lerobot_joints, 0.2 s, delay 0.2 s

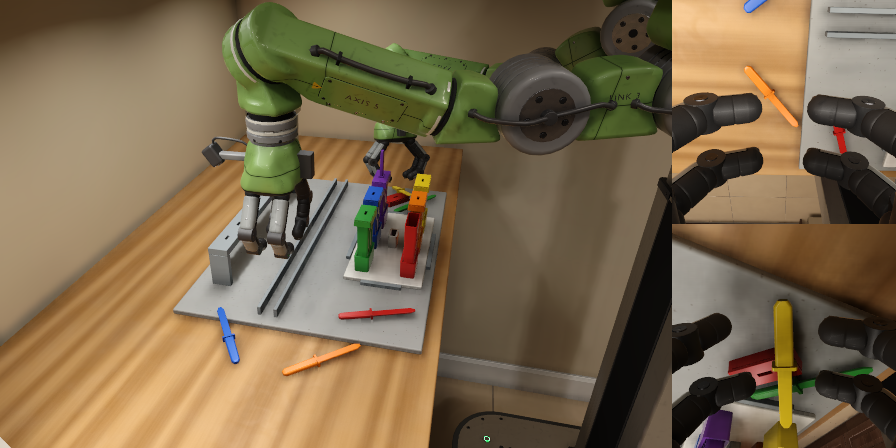R joints 17 -19 62 51 144 133 -89, 426 -245 38, -13 26 -96, -90 -43 0, 48, tips 18 -38 139, 18 27 131, -18 27 131, -18 -26 131. L joints 13 -10 83 35 127 139 -157, 513 298 179, 0 0 -100, -1 -100 0, 24, tips 18 20 131, 18 -20 130, -18 -20 130, -18 20 131. Torso joints 825. Base. Camera 298 865 549, 21 -85 -49, -97 -24 0
{"right_j1.pos": 16.8, "right_j2.pos": -19.2, "right_j3.pos": 62.4, "right_j4.pos": 50.8, "right_j5.pos": 143.9, "right_j6.pos": 133.0, "right_j7.pos": -89.0, "right_grip.pos": 38, "right_thumb_x.pos": 18.4, "right_thumb_y.pos": -37.7, "right_thumb_z.pos": 139.3, "right_index_x.pos": 18.4, "right_index_y.pos": 26.8, "right_index_z.pos": 131.0, "right_middle_x.pos": -18.4, "right_middle_y.pos": 26.6, "right_middle_z.pos": 131.1, "right_ring_x.pos": -18.4, "right_ring_y.pos": -25.7, "right_ring_z.pos": 131.0, "left_j1.pos": 13.1, "left_j2.pos": -9.9, "left_j3.pos": 82.8, "left_j4.pos": 35.3, "left_j5.pos": 126.9, "left_j6.pos": 138.8, "left_j7.pos": -156.6, "left_grip.pos": 19, "left_thumb_x.pos": 18.3, "left_thumb_y.pos": 19.9, "left_thumb_z.pos": 130.6, "left_index_x.pos": 18.4, "left_index_y.pos": -19.9, "left_index_z.pos": 130.1, "left_middle_x.pos": -18.4, "left_middle_y.pos": -20.2, "left_middle_z.pos": 130.5, "left_ring_x.pos": -18.4, "left_ring_y.pos": 20.0, "left_ring_z.pos": 130.9, "t1.pos": 824.9, "forward.pos": 0.0, "left.pos": 0.0, "turn_left.pos": 0.0}

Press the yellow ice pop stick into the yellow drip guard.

{"right_j1.pos": 16.8, "right_j2.pos": -19.4, "right_j3.pos": 62.5, "right_j4.pos": 50.9, "right_j5.pos": 143.8, "right_j6.pos": 133.0, "right_j7.pos": -89.0, "right_grip.pos": 23, "right_thumb_x.pos": 18.4, "right_thumb_y.pos": -23.2, "right_thumb_z.pos": 130.7, "right_index_x.pos": 18.4, "right_index_y.pos": 20.3, "right_index_z.pos": 131.0, "right_middle_x.pos": -18.4, "right_middle_y.pos": 20.1, "right_middle_z.pos": 131.1, "right_ring_x.pos": -18.4, "right_ring_y.pos": -20.4, "right_ring_z.pos": 131.0, "left_j1.pos": 13.1, "left_j2.pos": -10.2, "left_j3.pos": 83.1, "left_j4.pos": 35.5, "left_j5.pos": 126.8, "left_j6.pos": 138.9, "left_j7.pos": -156.7, "left_grip.pos": 19, "left_thumb_x.pos": 18.3, "left_thumb_y.pos": 19.5, "left_thumb_z.pos": 130.7, "left_index_x.pos": 18.4, "left_index_y.pos": -20.6, "left_index_z.pos": 129.7, "left_middle_x.pos": -18.4, "left_middle_y.pos": -21.0, "left_middle_z.pos": 130.4, "left_ring_x.pos": -18.4, "left_ring_y.pos": 20.6, "left_ring_z.pos": 130.3, "t1.pos": 824.9, "forward.pos": 0.2, "left.pos": -0.1, "turn_left.pos": 0.0}
